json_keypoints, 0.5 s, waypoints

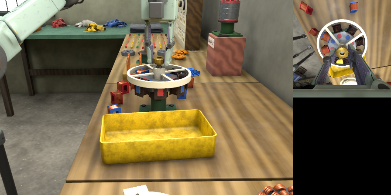R 658 122 170, 0 0 -100, 99 -13 0, 34. Base. Camera 708 -534 328, -12 92 -38, 99 12 -1
{"arm": {"points": [658.3, 122.5, 290.2, 631.5, 125.5, 170.2, 684.8, 118.7, 170.1]}, "base": [0.0, 0.0, 0.000]}

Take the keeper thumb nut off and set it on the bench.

{"arm": {"points": [658.5, 122.5, 292.2, 639.3, 110.5, 172.2, 677.4, 134.3, 172.1]}, "base": [-0.3, -0.2, 0.000]}
